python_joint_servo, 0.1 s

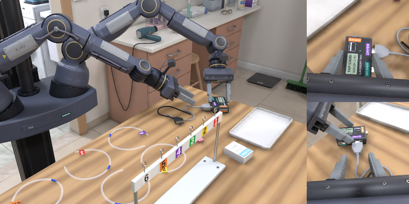R joints -65 84 -21 56 132 -2 61, 490 433 53, 55 65 -52, 77 -64 0, 44. L joints 48 45 3 59 27 63 78, 544 535 35, 48 -42 -77, -65 -76 0, 59. Torso joints 520. Camera 1187 -345 605, -67 57 -48, 65 76 0
right.servo_j([-1.143, 1.465, -0.364, 0.974, 2.311, -0.027, 1.061])
right.gripper.move(0.044)
left.servo_j([0.833, 0.787, 0.049, 1.035, 0.475, 1.095, 1.363])
left.gripper.move(0.059)
torso.move(0.520)

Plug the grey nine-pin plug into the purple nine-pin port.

right.servo_j([-1.281, 1.346, -0.535, 1.249, 2.403, 0.118, 1.098])
right.gripper.move(0.048)
left.servo_j([0.828, 0.836, 0.049, 0.936, 0.456, 1.162, 1.353])
left.gripper.move(0.049)
